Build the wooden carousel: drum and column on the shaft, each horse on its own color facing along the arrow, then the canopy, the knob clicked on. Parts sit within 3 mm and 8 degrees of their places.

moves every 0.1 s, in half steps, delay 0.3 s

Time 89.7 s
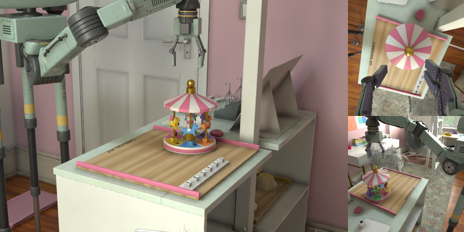C517 R516578652501600501597500476080e442545607

R473498463
R488500483
hold
hold
hold
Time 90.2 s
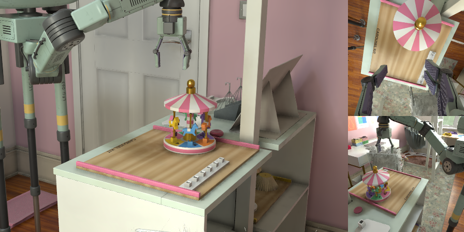C517 R504576636501600502597500476080e427547597

hold
hold
hold
hold
hold
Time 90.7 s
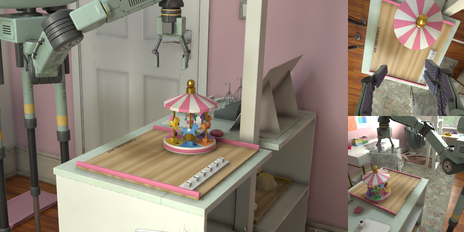C517 R503576635500600501597500476080e427547597

hold
hold
hold
hold
hold
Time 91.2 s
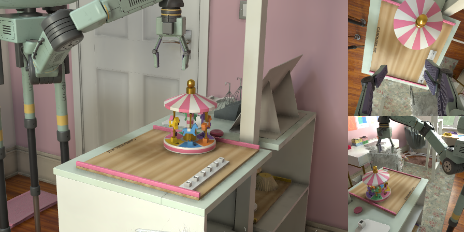C517 R503576635500600501597500476080e427547597

done
